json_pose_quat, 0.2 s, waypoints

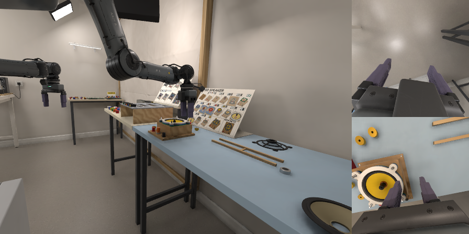R 298 -598 924, -3 -5 -100, -83 -56 6, 46. L 428 180 926, 0 0 -100, 0 -100 0, 94. Camera -510 -545 1055, 98 0 -18, 1 -100 4
{"right": {"position": [0.298, -0.598, 0.924], "rotation": [0.031, 0.883, -0.468, 0.000], "gripper": 0.046}, "left": {"position": [0.428, 0.180, 0.926], "rotation": [0.000, 1.000, 0.000, 0.000], "gripper": 0.094}}

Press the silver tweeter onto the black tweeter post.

{"right": {"position": [0.258, -0.636, 0.927], "rotation": [0.049, 0.935, -0.352, -0.005]}, "left": {"position": [0.428, 0.179, 0.926]}}
